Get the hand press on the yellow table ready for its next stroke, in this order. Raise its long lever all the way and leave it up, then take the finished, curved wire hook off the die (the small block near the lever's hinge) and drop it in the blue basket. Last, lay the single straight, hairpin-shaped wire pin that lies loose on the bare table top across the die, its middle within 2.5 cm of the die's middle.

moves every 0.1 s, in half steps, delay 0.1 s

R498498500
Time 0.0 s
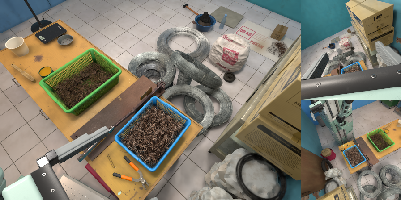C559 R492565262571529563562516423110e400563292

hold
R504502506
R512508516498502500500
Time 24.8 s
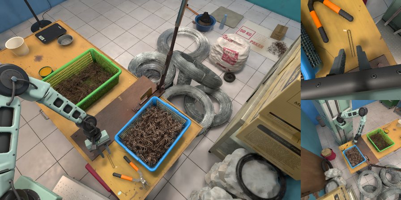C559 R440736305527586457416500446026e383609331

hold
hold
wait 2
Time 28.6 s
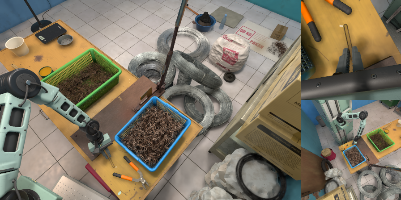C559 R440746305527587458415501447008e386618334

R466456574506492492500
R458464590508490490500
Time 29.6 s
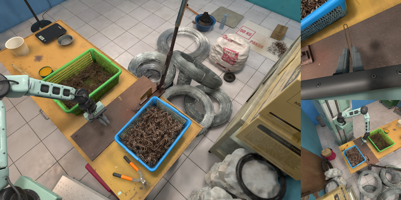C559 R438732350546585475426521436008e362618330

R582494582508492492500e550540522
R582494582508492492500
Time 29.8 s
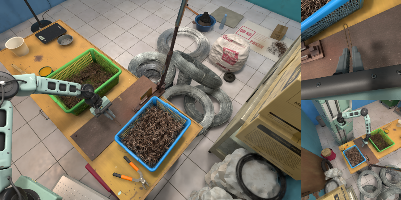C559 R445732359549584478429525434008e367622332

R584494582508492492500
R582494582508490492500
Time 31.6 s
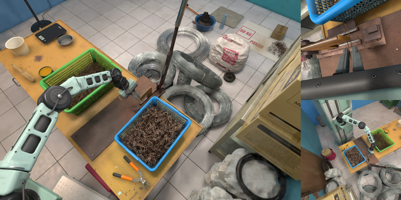C559 R479735392557581488436534431008e403650337

R506514506500500500513
R498510502
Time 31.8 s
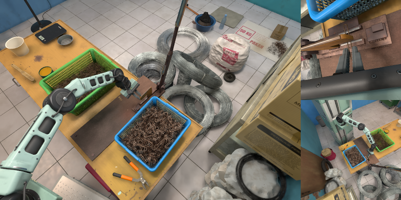C559 R482738394557582489437534431008e406652336

R500504498500500500500
hold
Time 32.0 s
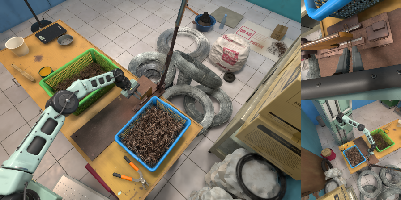C559 R482739394557581488436534431008e407655336

hold
hold
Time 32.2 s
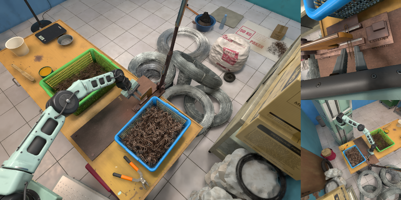C559 R482740394557582488436534431021e407655336

hold
hold
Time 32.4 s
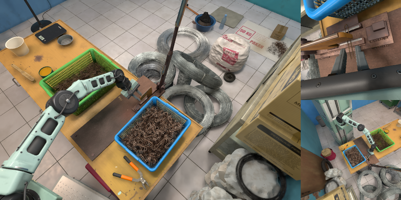C559 R482740394556582488437534431021e407655336

R492488500
R484476500500500500540
R468456498500500500540
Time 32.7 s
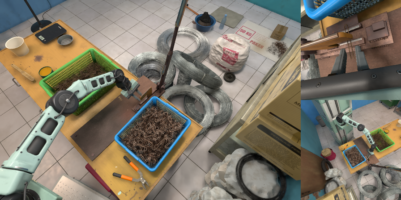C559 R482740394556582488436534431021e407654336

R454442490500500500540e434436512
R440432476500500500540
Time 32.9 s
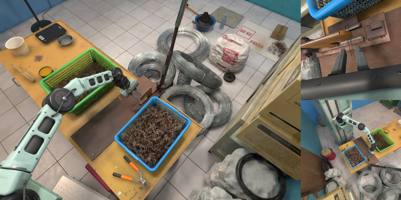C559 R480736394556582488436534431021e404650337

R434432458500500500540
R436436450500500500540
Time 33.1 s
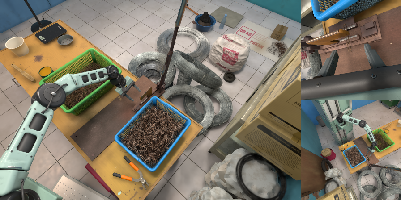C559 R475731394556582489437534431061e395643338

R442444454500500500521
R458458464
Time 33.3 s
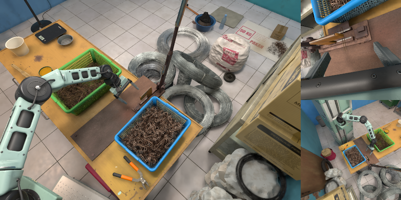C559 R468723388557582489437534431101e387633337

R472470476
R486486486
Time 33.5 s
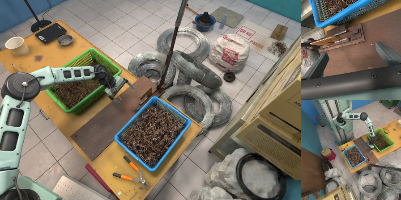C559 R463719385557582489437535431110e381626336

hold
hold
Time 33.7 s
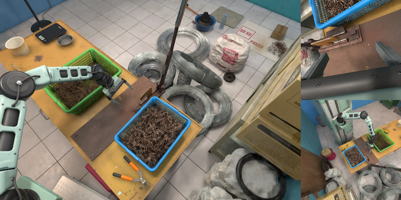C559 R462717383557582489437534431110e379624335

hold
hold
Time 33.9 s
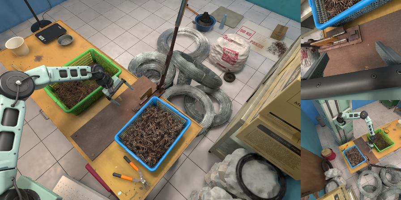C559 R462717383557582489437534431110e379624335

hold
hold
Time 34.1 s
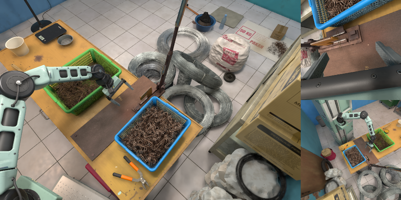C559 R462717383557582489437534431110e379624335

hold
hold
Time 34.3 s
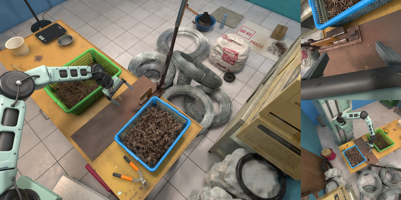C559 R462717383557582489437534431110e379624335

hold
hold
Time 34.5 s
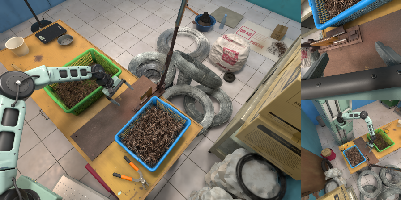C559 R462717383557582489437534431110e379624335

done
